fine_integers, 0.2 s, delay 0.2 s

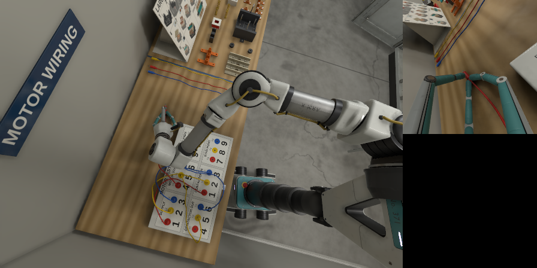R 666 -368 11, 10 -76 -64, -8 63 -77, 10, tips 0 -20 199, 7 0 197, -7 0 196. Base. Camera 565 -60 847, -10 -25 -96, -99 -7 12
66607,-36784,1066,-1736,27914,-13106,1002,0,-2003,19945,749,42,19668,-669,26,19628,0,0,0

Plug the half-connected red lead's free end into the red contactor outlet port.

66561,-36670,2167,-1728,27912,-13110,928,0,-1943,19941,-620,-31,19204,698,30,19142,-4,16,2
